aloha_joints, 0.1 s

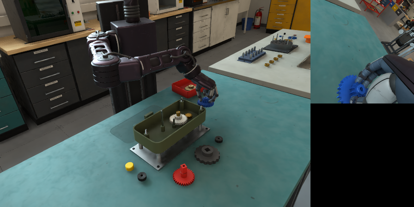R joints 90 10 -91 112 61 -64 52, 398 160 86, 0 0 -100, 55 83 0, 19, tips 13 23 104, 20 55 105, 5 55 105, -8 34 52, -17 34 47. Torso joints 602. Camera 1030 -274 518, -81 29 -51, 37 93 -6
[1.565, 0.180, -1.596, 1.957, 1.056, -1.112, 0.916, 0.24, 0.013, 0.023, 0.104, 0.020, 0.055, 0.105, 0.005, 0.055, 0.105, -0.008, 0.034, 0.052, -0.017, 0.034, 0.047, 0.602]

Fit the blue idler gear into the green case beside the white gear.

[1.643, 0.275, -1.526, 1.985, 1.203, -1.130, 0.824, 0.06, 0.013, 0.034, 0.101, 0.019, 0.048, 0.103, 0.005, 0.050, 0.103, -0.008, 0.034, 0.051, -0.017, 0.033, 0.045, 0.602]
